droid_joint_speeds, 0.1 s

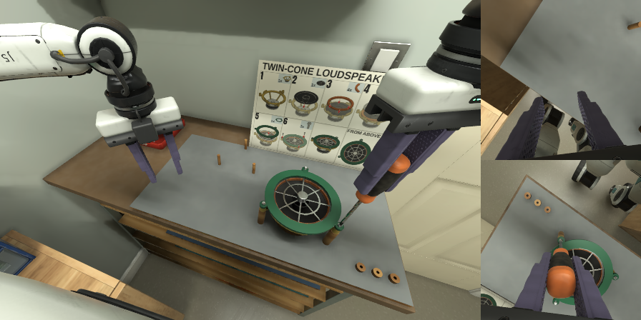R joints 112 37 -83 109 -66 103 -127, 376 -137 248, 0 0 -100, -38 92 0, 29. L joints 122 61 -112 120 -74 88 -83, 380 266 150, 0 0 -100, 66 -75 0, 49. Torso joints 385. Base. Head 15 45. Camera 148 21 477, 68 18 -71, 26 -97 0

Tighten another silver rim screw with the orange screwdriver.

[0.00, -0.01, 0.00, 0.00, 0.00, 0.00, 0.00, 0.85, 0.00, 0.00, 0.00, 0.00, 0.00, 0.00, -0.01, 0.62, -0.001, 0.000, 0.000, 0.00, 0.00, 0.00]
